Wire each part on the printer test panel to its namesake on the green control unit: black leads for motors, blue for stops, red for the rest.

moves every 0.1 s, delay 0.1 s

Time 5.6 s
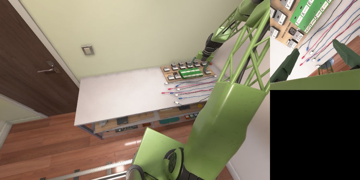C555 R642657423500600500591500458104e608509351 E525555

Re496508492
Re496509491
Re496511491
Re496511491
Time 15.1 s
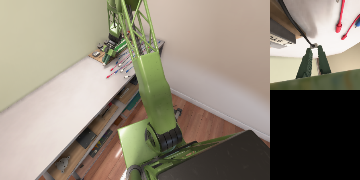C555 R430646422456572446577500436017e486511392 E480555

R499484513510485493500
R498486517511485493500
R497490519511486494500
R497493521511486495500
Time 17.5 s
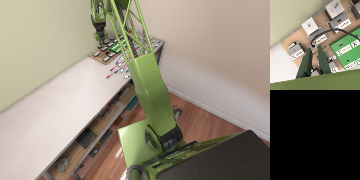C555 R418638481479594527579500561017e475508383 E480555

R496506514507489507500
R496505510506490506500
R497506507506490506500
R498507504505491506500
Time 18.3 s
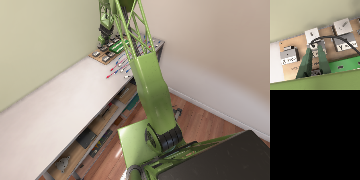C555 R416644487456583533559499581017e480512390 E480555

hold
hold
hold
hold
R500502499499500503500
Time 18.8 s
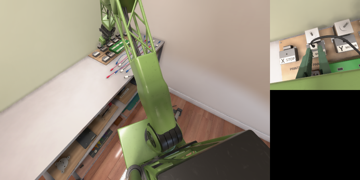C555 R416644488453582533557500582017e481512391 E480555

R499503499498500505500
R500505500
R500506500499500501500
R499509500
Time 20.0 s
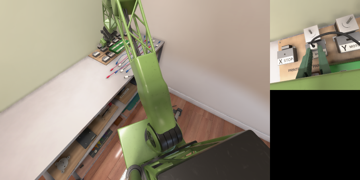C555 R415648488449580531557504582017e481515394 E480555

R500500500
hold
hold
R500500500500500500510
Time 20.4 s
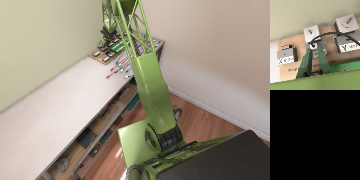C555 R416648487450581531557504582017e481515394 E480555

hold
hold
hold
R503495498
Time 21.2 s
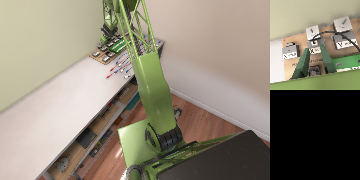C555 R418641485450582529555504584031e484511391 E480555

R510483499496489491500
R516479501495488490500
R523482506495487489500
R528487509496486488500
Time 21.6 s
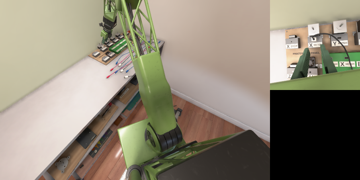C555 R423634485456588517542503590031e486509389 E480555

R531491511496485488500
R532494513497485488500
R532496515498486487500
R531497515498486487500
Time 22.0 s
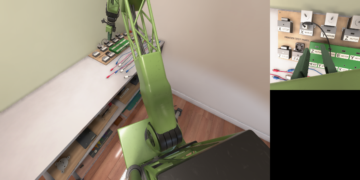C555 R438629490473596503519503598031e490511394 E480555

R531498515499486487500
R532498515500486487500
R531499515501485487500
R532500516501485487500
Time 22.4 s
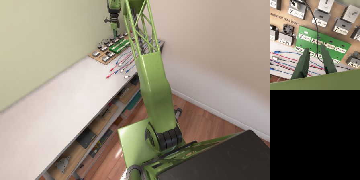C555 R452628497492600498498502600031e491516399 E480555

R532499516502486487500
R531499516503486487500
R531501516504486487500
R531501517504486487500
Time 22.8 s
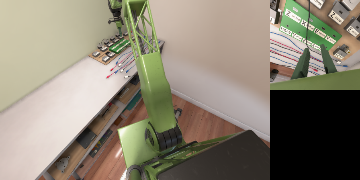C555 R466628504512599501477501597031e492519402 E480555

R532501517505486487500
R531502517506486487500
R531501517507486488500
R530501518507485488500
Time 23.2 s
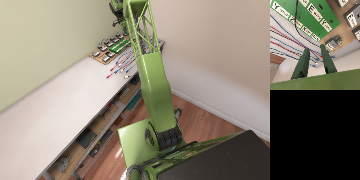C555 R480628512529595513457501590031e494520403 E480555

R530502517507485489500
R529504517508486489500
R531504518509486489500
R530505518509486490500
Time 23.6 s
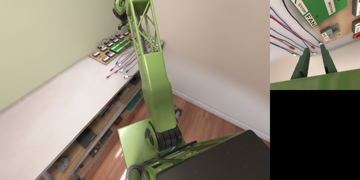C555 R494629520540586531438501579031e497519403 E480555

R530507517510486491500
R527510516510486491500
R522513514510487492500
R518516511509488493500
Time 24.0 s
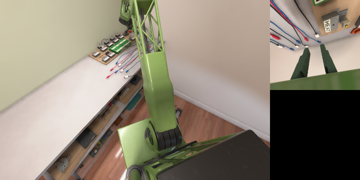C555 R507633527543574551423500564031e502518404 E480555

R514517508508489494500
R508517506508490495500
R504516504508491496500
R502515503508491496500
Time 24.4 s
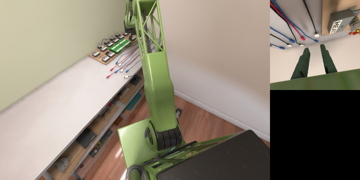C555 R512640530539564566414500551031e505520406 E480555

R501513502508491496500
R500512501508491496500
R499509501507492497500
R499507501505494498500
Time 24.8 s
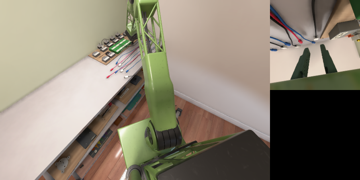C555 R512646531533553578408500539031e506523409 E480555

R499503501
hold
R500500500
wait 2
R503502507
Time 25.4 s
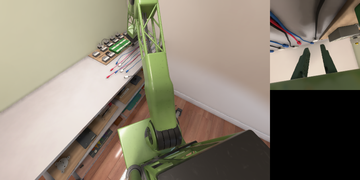C555 R512647531531550581407500536031e507524410 E480555

R506506515500499500500
R508509519
R508507519
R508507519500499500500
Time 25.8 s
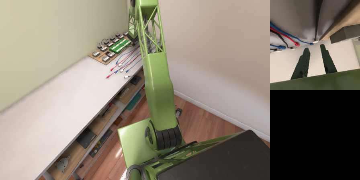C555 R514649537530550581406500535031e509528413 E480555

R507508519
R506507515
R504507509
R504503504
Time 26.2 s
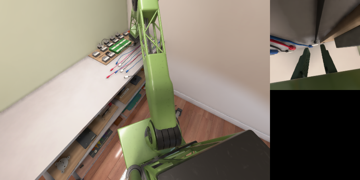C555 R517653544530551581406500534031e511534418 E480555

R504501500
R503504499
R501509500
R500509500
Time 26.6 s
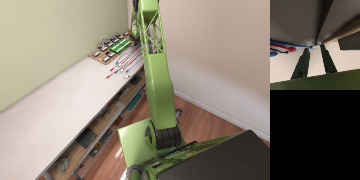C555 R519654545529550581406500534031e512535419 E480555

R500504500
hold
R500501500500500500469
hold
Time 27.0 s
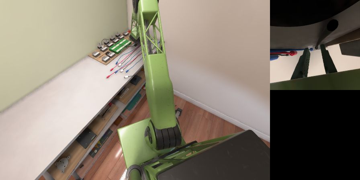C555 R519656545530550581406500534031e512536420 E480555

hold
hold
hold
hold
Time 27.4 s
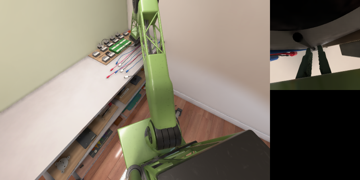C555 R519656545530550581406500534017e512536420 E480555

hold
R501495500498503501500
R501490500495507502500
R500486499493509503500
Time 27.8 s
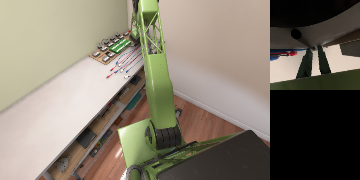C555 R519655545531551580407500536017e512536419 E480555

R499485498492509503500
R500484498492509503500
R497485497493510504500
R495485495493510505500
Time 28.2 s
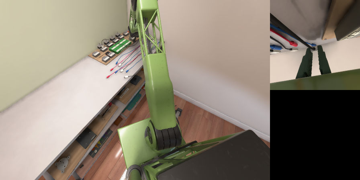C555 R519649545538561569412500548017e510532417 E480555

R493484494493510505500
R490485492492511505500
R484488489491513506500
R481489486491514508500
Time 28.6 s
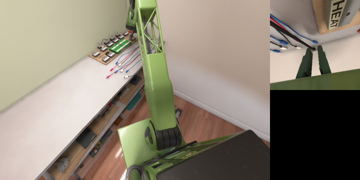C555 R517643543543570558420500559017e507530415 E480555

R479491484491514509500
R477494484492514509500
R476496484492514509500
R476497484492514510500
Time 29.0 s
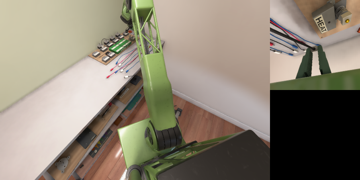C555 R506638536543582537436500576017e502530414 E480555

R476498484493514511500
R476499484494514511500
R476499484494514511500
R475499484494515511500
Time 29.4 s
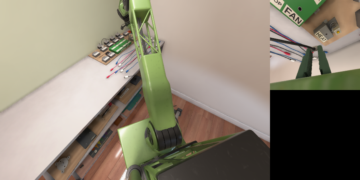C555 R496637528535592519453499588017e499532414 E480555

R476500485495515511500
R476501485496514512500
R476500485497514512500
R475500485497514512500
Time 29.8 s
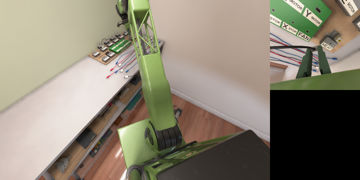C555 R486637522524597507472500596017e498532414 E480555

R475500485498514513500
R476500485499514513500
R476500485499514513500
R475501486500514513500
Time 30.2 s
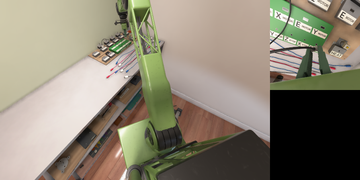C555 R475637516506600501493500600017e499529412 E480555

R475501486501514512500
R475500486502514512500
R475501486502514512500
R475502486502514512500
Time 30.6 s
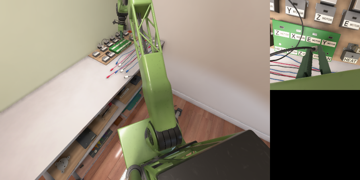C555 R462637509486599503517499599017e499523407 E480555

R475503486503514512500
R477504488505514512500
R480506490505514512500
R485508493505513511500
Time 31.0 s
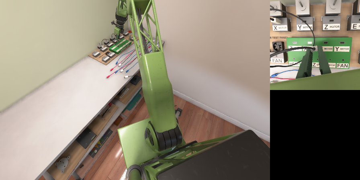C555 R452639503470594513538499592017e498516401 E480555

R491510496505512510500
R496509499504510508500
R499506500503506505500
R500503500502503502500
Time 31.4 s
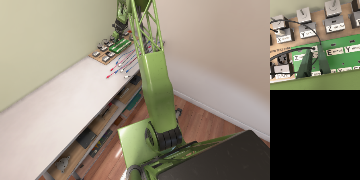C555 R447643501460588526555500584017e498514399 E480555

hold
hold
hold
R499502500500500502500
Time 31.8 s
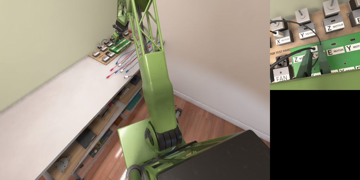C555 R447643501459587529557500582017e498513399 E480555

R499504501501500504500
R499506501
R500507500
R499509500
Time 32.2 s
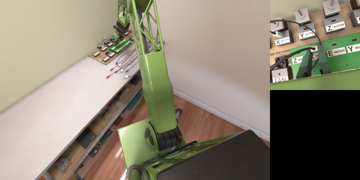C555 R447645501456585529557501582017e499514400 E480555

R499512501
R499514501
R499516501499500499500
hold
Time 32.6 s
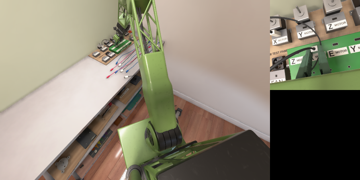C555 R447648501456585530557501582017e498516401 E480555

hold
R499507500
R500501500500500500500
R500500500
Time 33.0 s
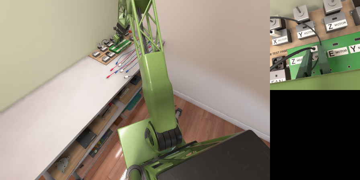C555 R447648501456585530557501582017e498516401 E480555

hold
hold
R500500500500500500510
hold
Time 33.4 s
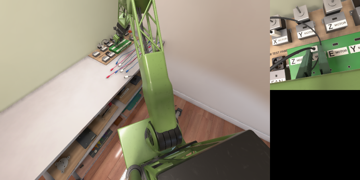C555 R447648501456585530557501582017e498516401 E480555

hold
hold
R502494498
R507484495
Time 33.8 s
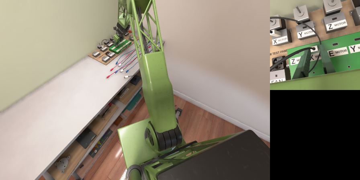C555 R447648501456585530557501582027e498516401 E480555

R509480494498502498500
R507483496496505495500
R504486497494508492500
R504486496493510492500
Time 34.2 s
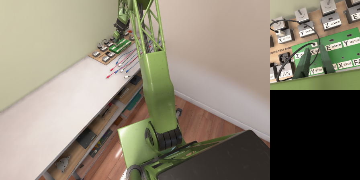C555 R450640499461588528561501579027e500511396 E480555

R505486496493510492500
R506485491492511491500
R506484485491512490500
R507486481490513490500
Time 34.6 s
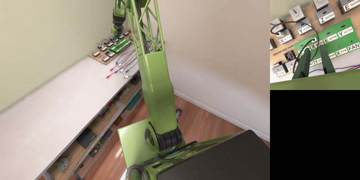C555 R452633495477595522573501568027e497508392 E480555

R508490478489513491500
R506493476488513491500
R505495475487513492500
R505497474487514493500
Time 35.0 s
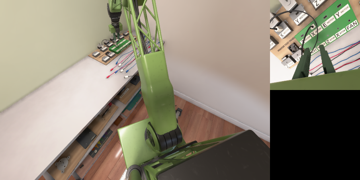C555 R455629486494599509585500552027e494505388 E480555

R505498473487514493500
R504498473486513494500
R503500474486513495500
R504500473486513496500
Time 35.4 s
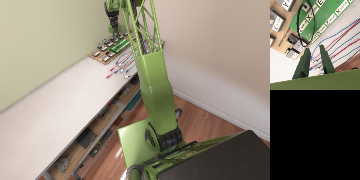C555 R457628474503599489594500534027e491506388 E480555

R503501473486513496500
R503502474485513497500
R503502473485513498500
R503503473485513499500
